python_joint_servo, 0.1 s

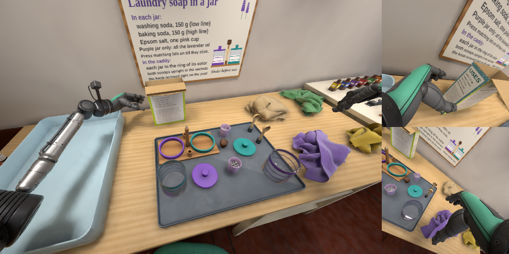R joints 1 67 42 123 83 -94 5, 397 -391 282, 0 1 -100, 97 25 0, 96, tips 15 -12 123, 21 106 124, 4 106 125, -13 107 122, -28 104 102. L joints 38 39 -15 73 88 -42 24, 674 271 131, 28 -86 -43, -95 -31 1, 82, tips 15 0 125, 21 -97 127, 4 -96 125, -12 -96 122, -28 -96 107. Torso joints 242. Base. Head 3 37. Camera 142 4 498, 72 4 -70, 5 -100 -1
right.servo_j([0.023, 1.168, 0.731, 2.143, 1.449, -1.648, 0.096])
right.gripper.move(0.096)
right.move_thumb(0.015, -0.012, 0.123)
right.move_index(0.021, 0.106, 0.124)
right.move_middle(0.004, 0.106, 0.125)
right.move_ring(-0.013, 0.107, 0.122)
right.move_little(-0.028, 0.104, 0.102)
left.servo_j([0.667, 0.681, -0.269, 1.279, 1.544, -0.733, 0.424])
left.gripper.move(0.082)
left.move_thumb(0.015, 0.000, 0.125)
left.move_index(0.021, -0.097, 0.127)
left.move_middle(0.004, -0.096, 0.125)
left.move_ring(-0.012, -0.096, 0.122)
left.move_little(-0.028, -0.096, 0.107)
torso.move(0.242)
base.move(0.000, 0.000, 0.000)
head.move(0.050, 0.645)

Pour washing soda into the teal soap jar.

left.servo_j([0.666, 0.678, -0.280, 1.297, 1.524, -0.722, 0.450])
left.gripper.move(0.076)
left.move_thumb(0.015, -0.003, 0.125)
left.move_index(0.021, -0.095, 0.125)
left.move_middle(0.004, -0.091, 0.125)
left.move_ring(-0.012, -0.091, 0.122)
left.move_little(-0.028, -0.092, 0.109)
